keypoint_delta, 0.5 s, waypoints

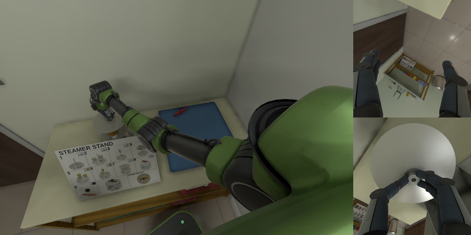R -395 683 548, 2 100 0, 90 -2 -43, 14, tips 0 -15 144, 12 15 146, -12 16 146. L -757 700 22, -53 81 25, 31 46 -83, 126, tips 0 75 145, 12 -74 147, -12 -74 147. Base. Head -33 51. Camera 869, 0 78 62, 100 0 0

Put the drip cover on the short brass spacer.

R500536500512500494488500506t500514494i500487495m500485494 L500500501500500499500500499 B500500500 E499500
